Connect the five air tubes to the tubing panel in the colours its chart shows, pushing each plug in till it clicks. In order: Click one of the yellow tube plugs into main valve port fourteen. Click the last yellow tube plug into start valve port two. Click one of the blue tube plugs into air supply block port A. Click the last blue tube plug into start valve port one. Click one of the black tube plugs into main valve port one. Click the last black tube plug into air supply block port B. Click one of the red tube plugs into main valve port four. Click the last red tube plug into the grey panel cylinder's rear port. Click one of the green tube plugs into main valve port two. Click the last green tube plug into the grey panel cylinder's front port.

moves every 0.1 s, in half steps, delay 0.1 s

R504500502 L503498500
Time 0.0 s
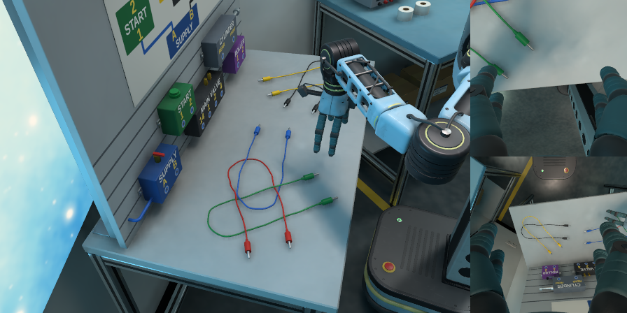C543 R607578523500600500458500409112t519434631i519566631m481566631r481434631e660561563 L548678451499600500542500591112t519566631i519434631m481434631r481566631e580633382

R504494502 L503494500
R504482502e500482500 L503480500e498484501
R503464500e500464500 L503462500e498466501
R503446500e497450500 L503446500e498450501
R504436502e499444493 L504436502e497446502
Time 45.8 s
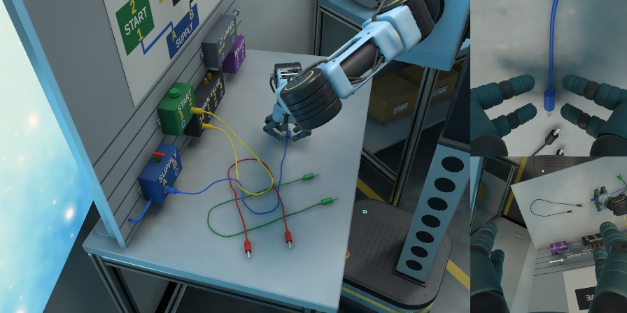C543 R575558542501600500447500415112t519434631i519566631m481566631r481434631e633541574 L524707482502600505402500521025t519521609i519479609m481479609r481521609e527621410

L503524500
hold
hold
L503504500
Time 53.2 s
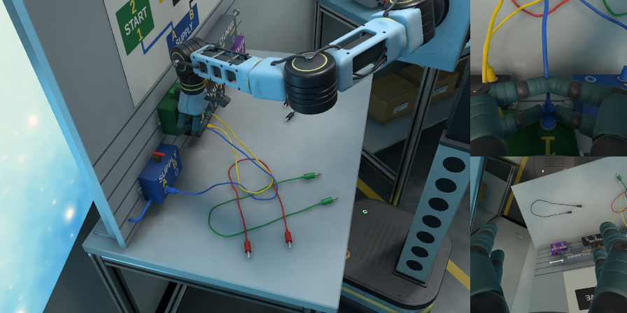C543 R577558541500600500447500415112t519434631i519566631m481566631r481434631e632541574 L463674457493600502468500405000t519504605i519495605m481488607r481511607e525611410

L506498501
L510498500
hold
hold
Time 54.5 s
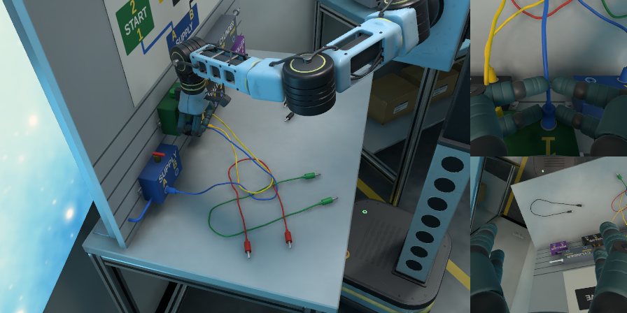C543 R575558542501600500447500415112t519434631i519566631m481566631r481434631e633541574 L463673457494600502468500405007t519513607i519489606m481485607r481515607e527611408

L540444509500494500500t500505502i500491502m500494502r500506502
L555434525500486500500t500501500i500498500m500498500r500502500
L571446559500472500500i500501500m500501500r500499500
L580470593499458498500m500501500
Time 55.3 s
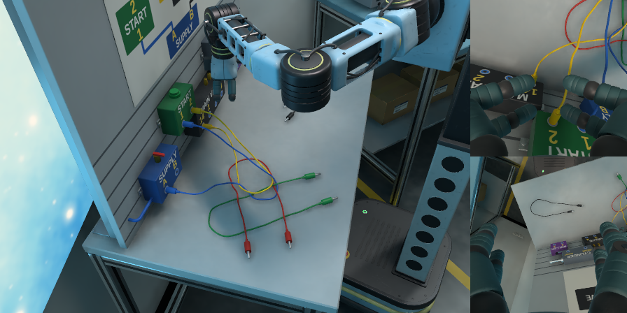C543 R575558542501600500447500415112t519434631i519566631m481566631r481434631e633541574 L483665479494600499505500400025t519521609i519479609m481479609r481521609e525610411

L579554621500434500500e460532585
L582554619500434500500e464536591
L588556616500434500500e471542596
L593556613503434500500e479544597
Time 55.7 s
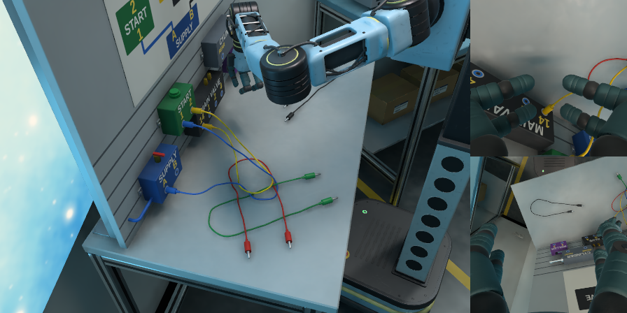C543 R575558542500600500447500415112t519434631i519566631m481566631r481434631e633541574 L497674500495600497544499410025t519521609i519479609m481479609r481521609e517616425

L596556607503434500500e488546598
L600558602501434502500e496548602
L602558598500436500500
L601560594500438500500
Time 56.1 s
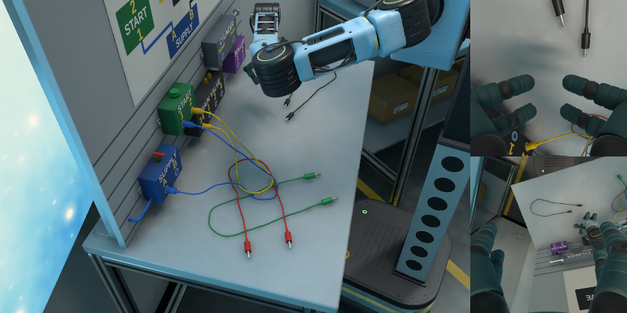C543 R575558542501600500447500415112t519434631i519566631m481566631r481434631e633541574 L513684519496600495575500434025t519521609i519479609m481479609r481521609e514624443

L592560583503448500500
L578556568503460500500
L557550544503476500500
L537540527
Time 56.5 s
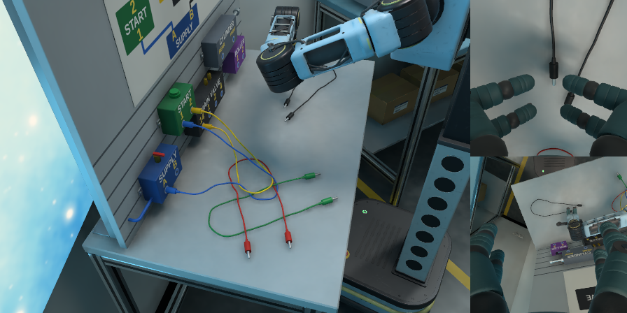C543 R575558542500600500447500415112t519434631i519566631m481566631r481434631e633541574 L528695533498600494591500459025t519521609i519479609m481479609r481521609e518633459

L519526511503494500500
L508512504
hold
L500500500500500500500
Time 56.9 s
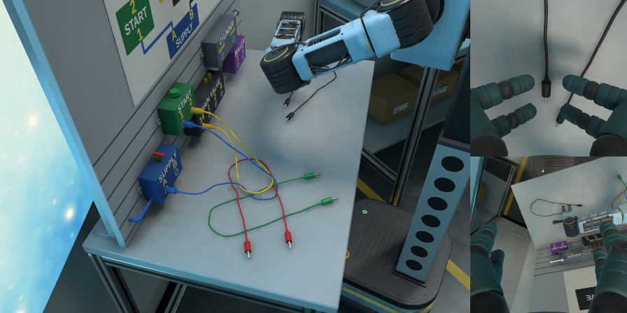C543 R575558542500600500447500415112t519434631i519566631m481566631r481434631e633541574 L531699535498600495593500463025t519521609i519479609m481479609r481521609e520636463

hold
L502498499
L502500499
L499510498500502500500
L497522500500504500500
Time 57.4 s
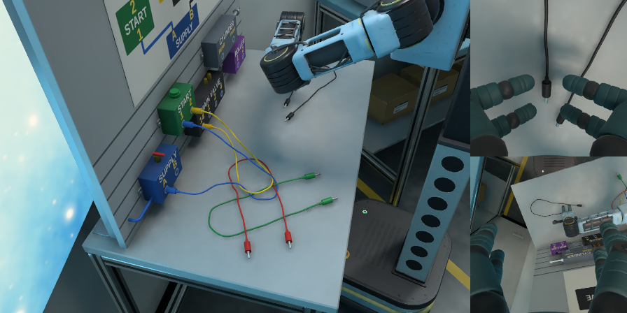C543 R575558542500600500447500415112t519434631i519566631m481566631r481434631e633541574 L531699535498600495593500463025t519521609i519479609m481479609r481521609e520636463

L496536498
L499546498500504500500
L499550498
L502544499501502502500e506510505
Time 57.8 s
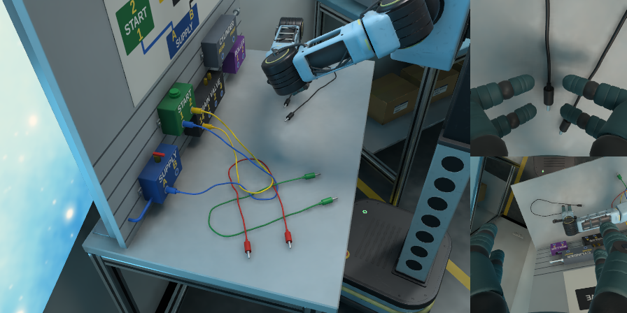C543 R575558542500600500447500415112t519434631i519566631m481566631r481434631e633541574 L530705535498600495592499461025t519521609i519479609m481479609r481521609e521638463

L502534499
L502524499
hold
hold
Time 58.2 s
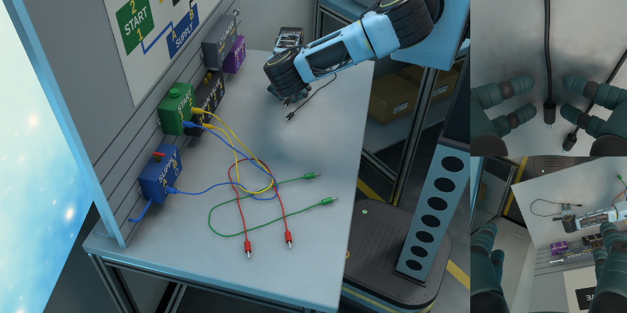C543 R575558542500600500447500415112t519434631i519566631m481566631r481434631e633541574 L530712535498600495592500460025t519521609i519479609m481479609r481521609e522640464

hold
hold
L502504499t500496501i500504501m500505500r500495500
L502506499
L502508499t500496501i500504501m500505500r500495500
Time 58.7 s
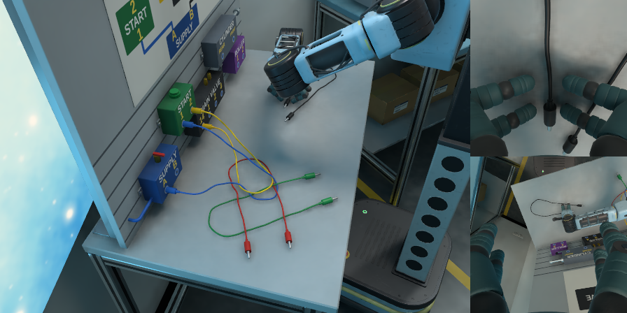C543 R575558542500600500447500415112t519434631i519566631m481566631r481434631e633541574 L530712536498600495592500460023t519520609i519480609m481480609r481520609e522640464

Lt500496501i500504501m500505500r500495500
L500510497t500496501i500504501m500505500r500495500
Lt500496501i500504501m500505500r500495500
L500510497t500496501i500504501m500499500r500500499
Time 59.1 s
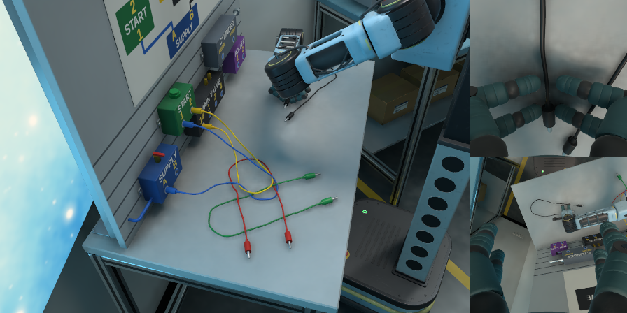C543 R575558542500600500447500415112t519434631i519566631m481566631r481434631e633541574 L530712536498600496592500460011t519513608i519486608m481486609r481514609e522640464

Lt500496501i500504501
L500512497t500496502m500499500r500501500
Lt499497502i500503502
Lt499497502i500503502
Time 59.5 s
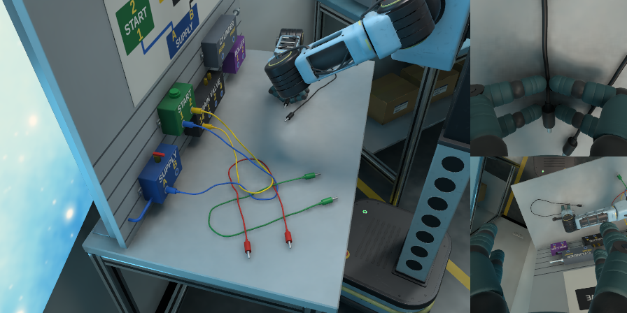C543 R575558542500600500447500415112t519434631i519566631m481566631r481434631e633541574 L531712536498600496592500460001t519507607i519490607m481486609r481514609e522640464

Lt499497502
L500510497t500498501i500501501
Lt500495496i500509493m500511492r500489492
Lt501489490i500518483m500521481r500479481
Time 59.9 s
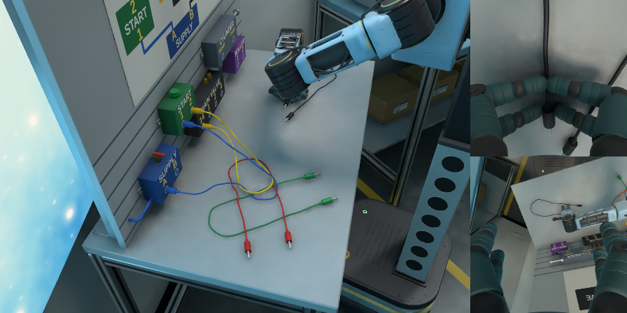C543 R575558542500600500447500415112t519434631i519566631m481566631r481434631e633541574 L530712536498600496592500460000t518505608i519491608m481485609r481515609e522640464

Lt501485484i500523474m500525472r500475472
Lt500486486i500522476m500524474r500477475
Li500521477m500523475
L502502496i500521478m500523476r500478477
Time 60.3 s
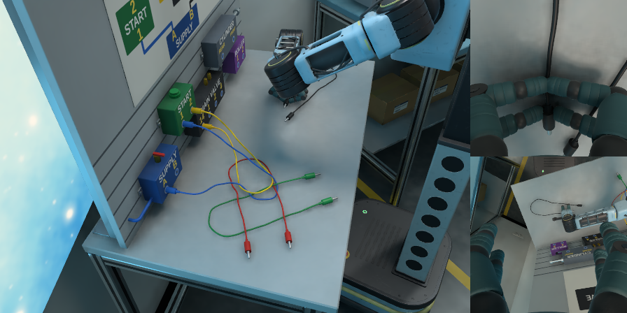C543 R575558542501600500447500415112t519434631i519566631m481566631r481434631e633541574 L530713536498600496592500461000t519504605i519493605m481488607r481511606e522640464

hold
hold
L502500499
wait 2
L499484496
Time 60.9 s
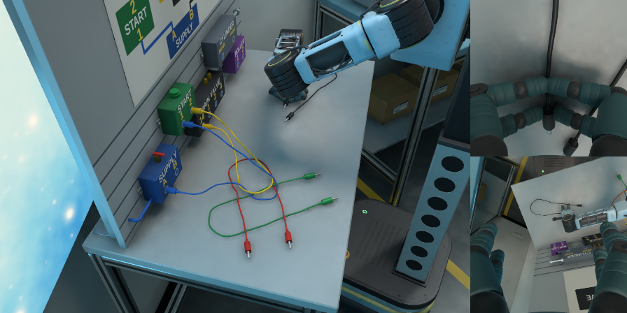C543 R575558542500600500447500415112t519434631i519566631m481566631r481434631e633541574 L530713536498600495592500460000t518504605i519494605m481488607r481511606e522640464

L492466493500502500500
L471444482500516500500
L446434466500536500500
L414436445500564500500
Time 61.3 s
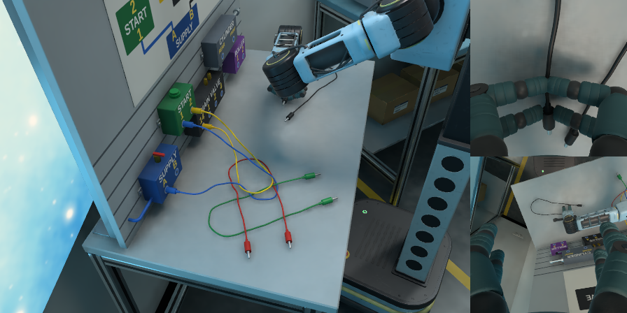C543 R575558542500600500447500415112t519434631i519566631m481566631r481434631e633541574 L529708535498600495591500458000t518504605i519494606m481488607r481511606e521638462

L393448424499586498500
L386462406499600498500e476442407
L388472392500606500500
L403478378500608500500
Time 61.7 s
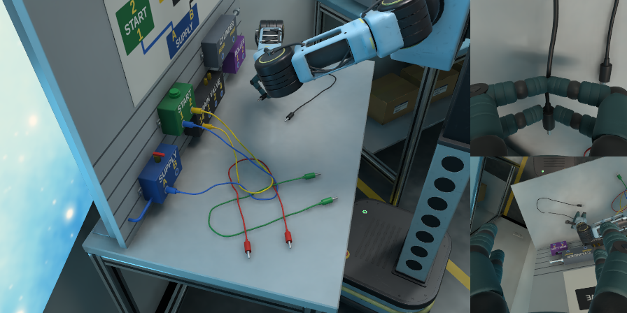C543 R575558542500600500447500415112t519434631i519566631m481566631r481434631e633541574 L512699523496600497563500422000t518504605i519494606m481488607r481511606e516630449

L415482371498608501500
L425490381498604501500
L428498401498596501500
L438508440500572500500
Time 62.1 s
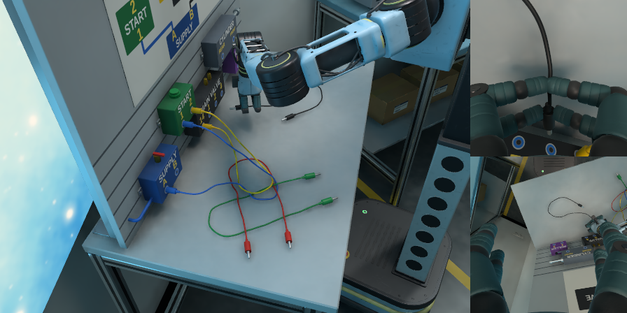C543 R575558542500600500447500415112t519434631i519566631m481566631r481434631e633541574 L495695501495600500503500400000t518504605i519494606m481488607r481511606e517622430

L449512474500544500500
L469510496498520501500
L487504503498508501500
hold
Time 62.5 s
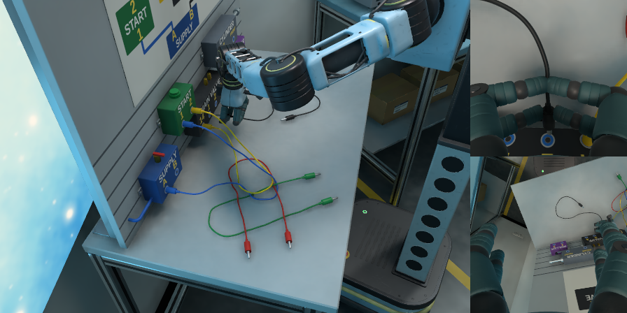C543 R575558542501600500447500415112t519434631i519566631m481566631r481434631e633541574 L485697494495600502470501405000t518504605i519494606m481488607r481511606e518621426

hold
hold
hold
hold
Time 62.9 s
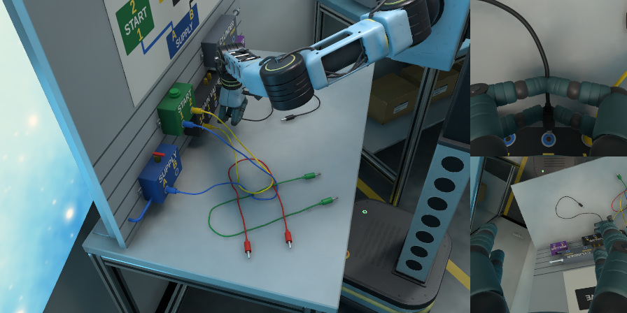C543 R575558542500600500447500415112t519434631i519566631m481566631r481434631e633541574 L485697494495600502469500405000t518504605i519494606m481488607r481511606e518621426

hold
L498500501501506504500
L496504501502510506500
L490504503502508506500
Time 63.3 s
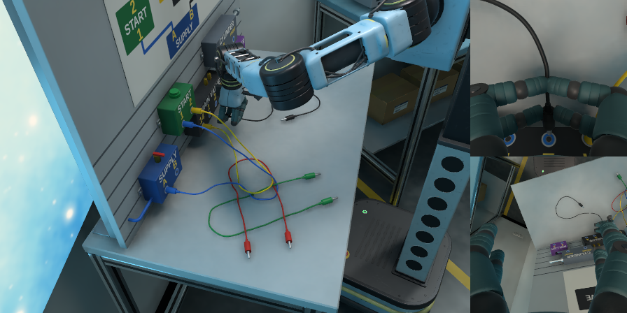C543 R575558542501600500447500415112t519434631i519566631m481566631r481434631e633541574 L485698494494600502468500405000t518504605i519494606m481488607r481511606e518621426

L485502504501504504500
L485498507
L483498508
L482498509
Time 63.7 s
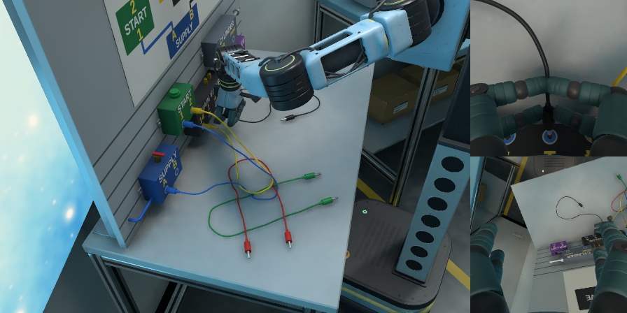C543 R575558542500600500447500415112t519434631i519566631m481566631r481434631e633541574 L482698494492600503465500406000t518504606i519494606m481488607r481511606e518621427

L478498507e492496519
L476498508
L475496510
L475498510
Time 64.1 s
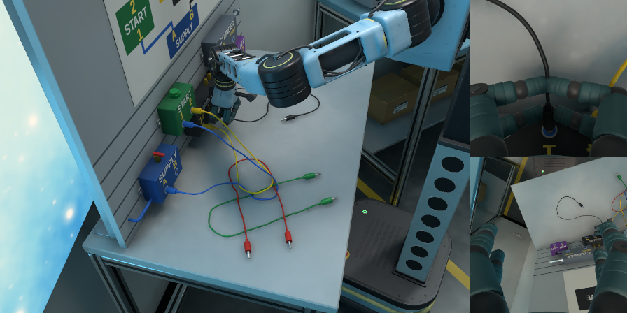C543 R575558542500600500447500415112t519434631i519566631m481566631r481434631e633541574 L478698496492600503465500406000t518504606i519494606m481488607r481511606e517621429

L473498511
L473498511
L476500508
L476500508
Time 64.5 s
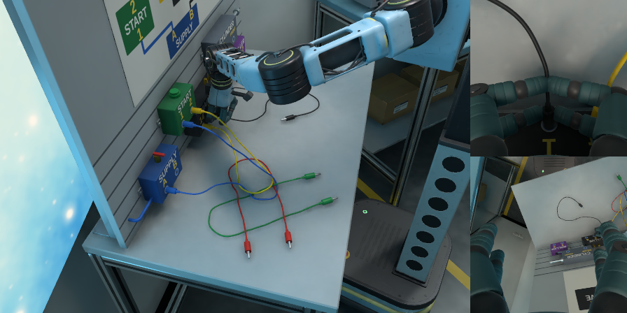C543 R576558541500600500447500415112t519434631i519566631m481566631r481434631e633541574 L476698496492600503465500406000t518504606i519494606m481488607r481511606e516621432

hold
hold
Lr500477477
hold
L479500509
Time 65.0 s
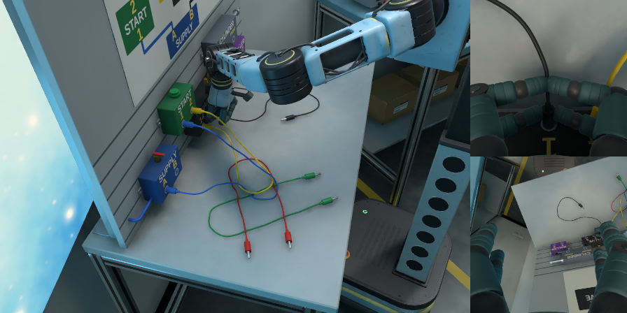C543 R577558541500600500447500415112t519434631i519566631m481566631r481434631e633541574 L476698496491600503465499406000t518504606i519494606m481488607r481511606e516621432

L488500507
L497500502
L504502502
L510502500
hold
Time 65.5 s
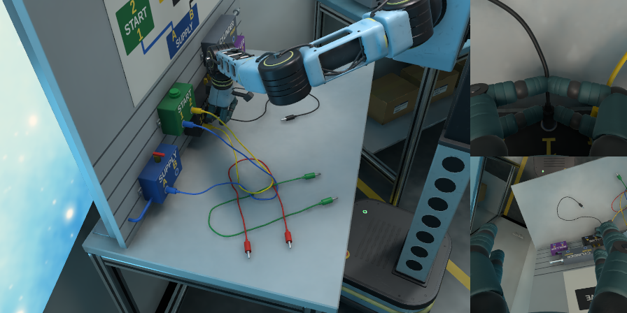C543 R575558542500600500447500415112t519434631i519566631m481566631r481434631e633541574 L476698496490599503465500406000t518504606i519494606m481488607r481511606e516621431

hold
L507500499
hold
hold
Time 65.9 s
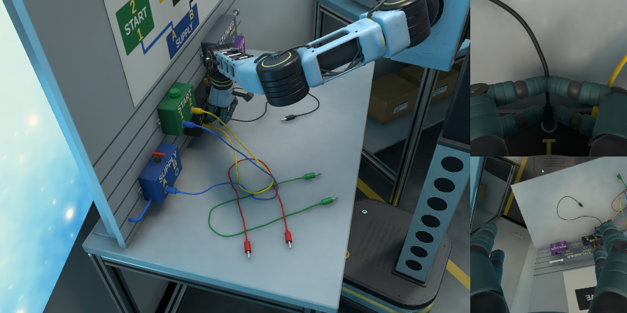C543 R575558542501600500447500415112t519434631i519566631m481566631r481434631e633541574 L477698496491600503465500406000t518504606i519494606m481488607r481511606e516621430

L506500501t500486486
L504500502t500492491i500515485m500518484r500483484
L504498502t500505499i500500497m500504496r500496496
L506494501t500515502i500487503m500492502r500508502
L518486496t500516503i500485503m500490502r500509502
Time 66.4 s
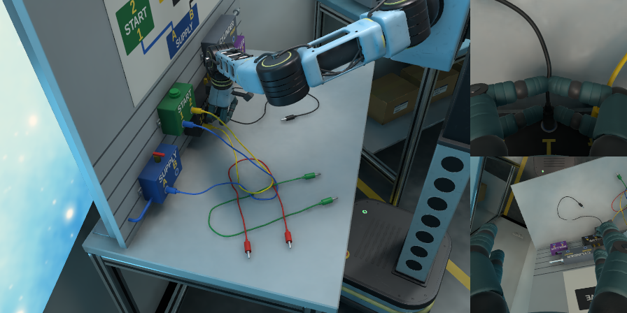C543 R575558542500600500447500415112t519434631i519566631m481566631r481434631e633541574 L477698496492600503465500406000t518506606i519493606m481488607r481512607e516621430

L534472491t500514503i500483504m500490502r500510503
L560454486t500505501i500492502m500495501r500506502
L583440486500500497500i500498501r500502501
L608436499500492497500i500501500r500499500
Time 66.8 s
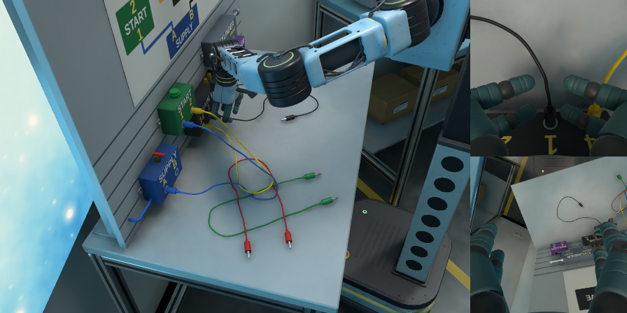C543 R575558542501600500447500415112t519434631i519566631m481566631r481434631e633541574 L481694495491600503465500406027t518522609i519478609m481479609r481522609e517619426

L624442520499480496500m500501500
L631474548498464497500e490500520
L630510569498452497500
L632536572500446497500
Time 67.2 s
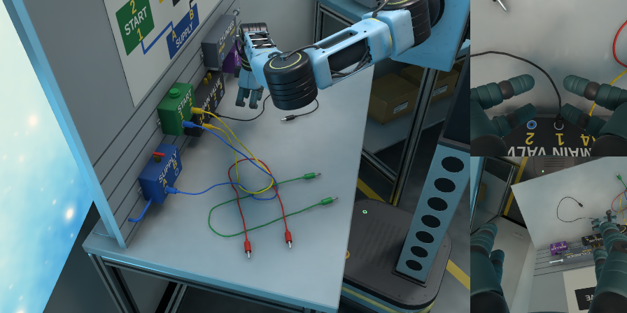C543 R575558541501600500447500415112t519434631i519566631m481566631r481434631e633541574 L501685497492600502475500403026t518521609i519479609m481479609r481521609e519617422

L635546562500444497500
L630548543500444497500
L615548530500446497500
L582546517502458499500
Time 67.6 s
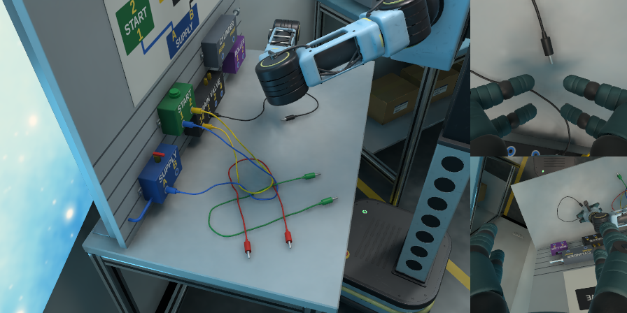C543 R575558542501600500447500415112t519434631i519566631m481566631r481434631e633541574 L524692509493600499508500400026t518521609i519479609m481479609r481521609e516624434

L549540510502474499500
L524526504502488499500
L508512501
hold
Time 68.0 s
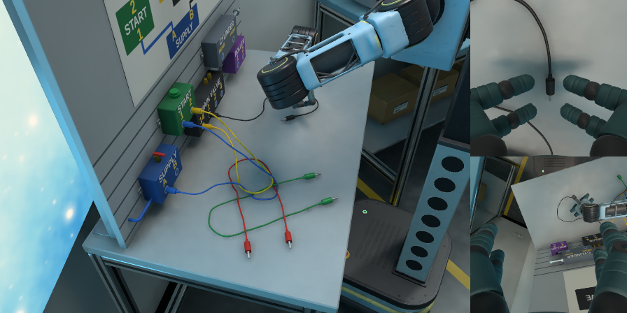C543 R575558542500600500447500415112t519434631i519566631m481566631r481434631e633541574 L534699511494600498527500404026t518521609i519479609m481479609r481521609e517630440

L502500499
hold
hold
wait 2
L502500499
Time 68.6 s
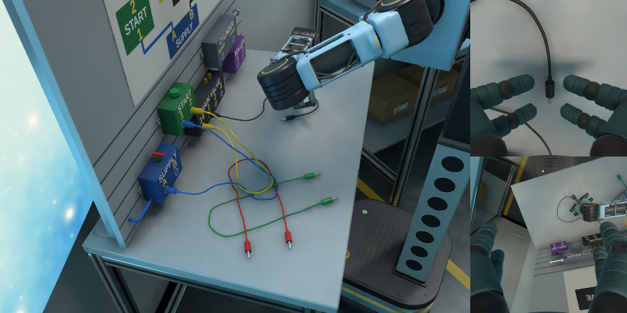C543 R575558542500600500447500415112t519434631i519566631m481566631r481434631e633541574 L535699511494600499528500404026t518521609i519479609m481479609r481521609e517631439

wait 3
L502510499500498500500
L500522497
L500538497499496498500
L500546497
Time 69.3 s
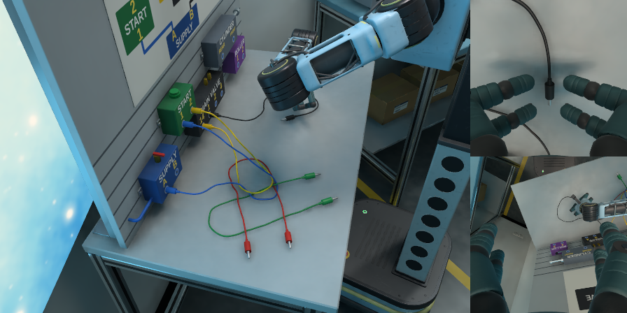C543 R575558542500600500447500415112t519434631i519566631m481566631r481434631e633541574 L534701511494600499528500404026t518521609i519479609m481479609r481521609e518631439

L502548499
L502542499
L503532500e503508508
L502524499e501504507
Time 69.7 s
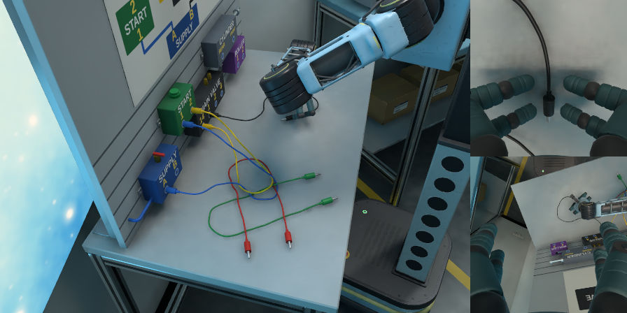C543 R575558542500600500447500415112t519434631i519566631m481566631r481434631e633541574 L534709511495600498530499404026t518521609i519479609m481479609r481521609e519635440

hold
L502506499
hold
Lt500500501
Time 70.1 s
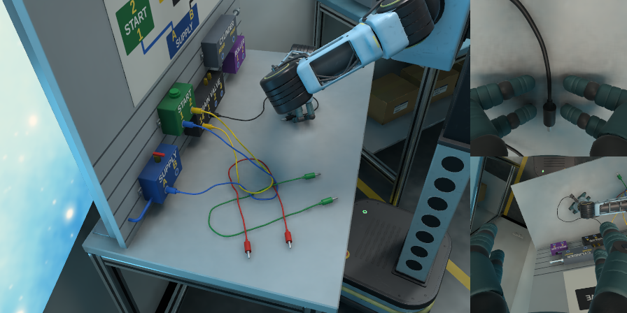C543 R575558542500600500447500415112t519434631i519566631m481566631r481434631e633541574 L534712511495600498529500404025t518521608i519480608m481479609r481521609e519635441

Li500499502
Lt500496501i500504501m500505500r500495500
hold
L502506499t500496501r500495500
Lt500496501i500504501m500505500r500495500
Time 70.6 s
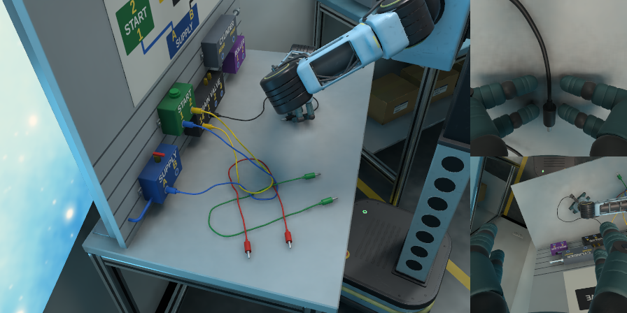C543 R575558542500600500447500415112t519434631i519566631m481566631r481434631e633541574 L534712511496600498529500404018t518517608i519483608m481483609r481517609e519635441

L502508499t500496501i500504501m500505500r500495500
Lt500496501r500495500
L503510498t500496501i500503502m500499500r500500499
Lt500496501i500503502m500499500r500501500
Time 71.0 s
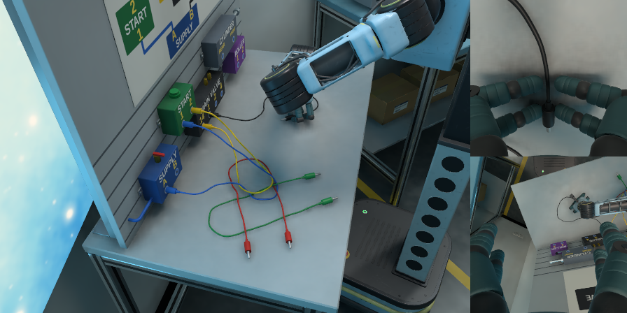C543 R575558542500600500447500415112t519434631i519566631m481566631r481434631e633541574 L534712511495600498529500404009t518512608i519487608m481486609r481513609e519635441

Lt500496501i500503502
L502510499t500497502i500503502
Lt501497502i500503502
Lt501497502i500503502
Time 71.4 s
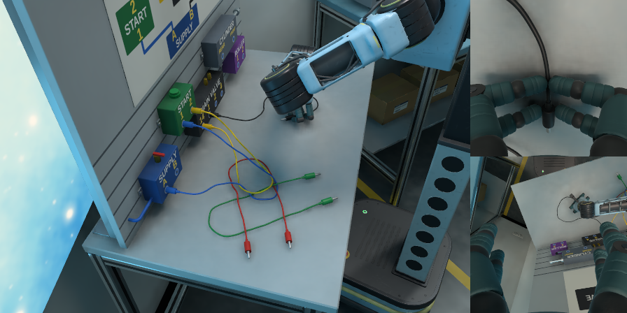C543 R575558542500600500447500415112t519434631i519566631m481566631r481434631e633541574 L534712511495600499529500404000t518507607i519491607m481486609r481514609e519635441

Lt501497502i500503502
Lt499499499i500504498m500505497r500495497
L500512497t499492494i500514488m500517487r500483487
Lt499486487i500522477m500524476r500476476
